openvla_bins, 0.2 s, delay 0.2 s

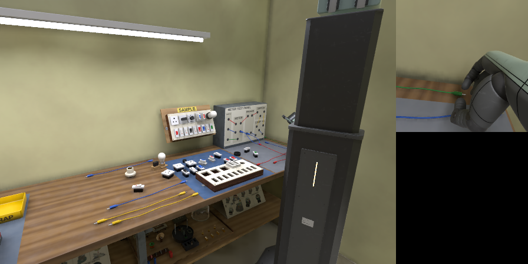R 709 54 1553, -2 75 66, 95 -19 25, 10, tips 23 35 129, 24 77 131, 8 52 89, -13 49 80. Base. Camera 551, 0 -96 -26

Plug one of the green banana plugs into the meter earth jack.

143 142 133 128 132 128 22 128 128 128 128 128 128 128 128 128 128 128 128 128 128 128
